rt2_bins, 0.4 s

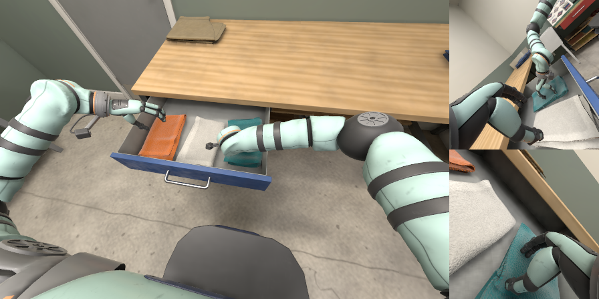R 535 73 693, 4 0 -100, 100 0 4, 51, tips 13 6 104, 18 70 106, 4 70 105. L 454 312 872, 15 -30 -94, -42 84 -34, 53, tips 13 -6 105, 18 -72 105, 4 -72 105. Base. Head 12 46. Camera 205 18 1230, 47 14 -87, 19 -98 -5

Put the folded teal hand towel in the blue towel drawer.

0 128 128 125 128 127 127 154 129 141 127 128 120 127 128 124 127 128 128 128 128 128 128 86 128 128 128 128 128 128 128 128 128 128 128 128 128 128
